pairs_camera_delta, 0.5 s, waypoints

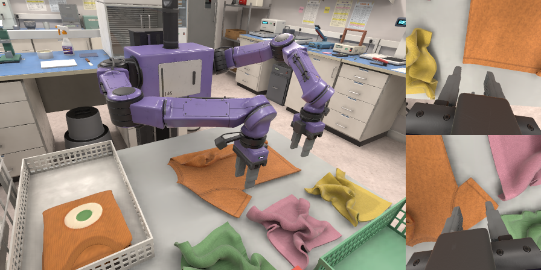R 122 126 676, -5 86 51, 41 48 -77, 42. L 346 51 826, -6 86 51, -41 -49 77, 42. Base. Camera 1319, 5 -86 -51

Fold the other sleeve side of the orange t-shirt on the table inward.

R: position x=-13 y=+39 z=+4 | L: position x=-18 y=+37 z=+6 rotation rx=+0.0 ry=+0.0 rz=+0.1 grip=-5
